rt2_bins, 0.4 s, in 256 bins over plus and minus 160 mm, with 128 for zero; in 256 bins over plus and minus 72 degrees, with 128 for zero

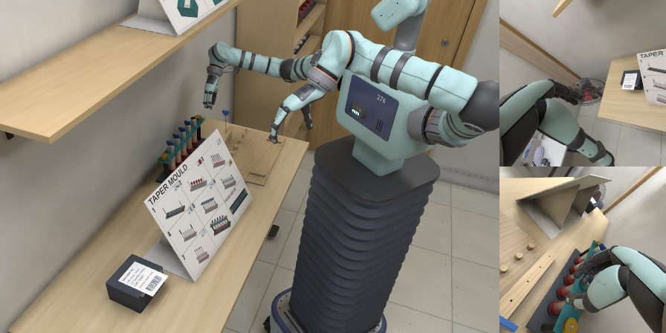R 278 -610 210, 1 -1 -100, 80 59 0, 22, tips 12 22 105, 20 57 105, 6 57 105. L 438 113 552, 0 0 -100, -100 0 0, 81, tips 13 10 103, 18 -89 104, 3 -90 105. Base. Camera 949 743 1067, -43 -67 -61, -86 51 5

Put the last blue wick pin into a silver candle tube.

0 78 121 104 128 132 135 183 128 128 128 128 128 128 128 128 128 128 128 128 128 128 128 0 128 128 128 128 128 128 128 128 128 128 128 128
